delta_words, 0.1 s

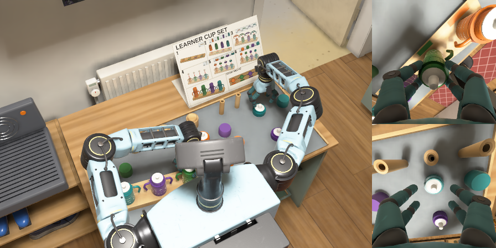R 289 1307 1081, 0 100 0, 96 0 29, 60, tips 19 -38 131, 19 38 131, -19 38 131, -19 -38 131. L -20 1271 727, 0 100 0, 89 0 -45, 38, tips 20 27 130, 19 -27 131, -19 -28 131, -19 27 131. Base. Camera 1403, -2 81 59, 100 3 0

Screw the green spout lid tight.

R right 0 open 1i500501500r500500500 L down 7 cw 37 close 15t499473489i500542479m500542479r500459479 B500500500
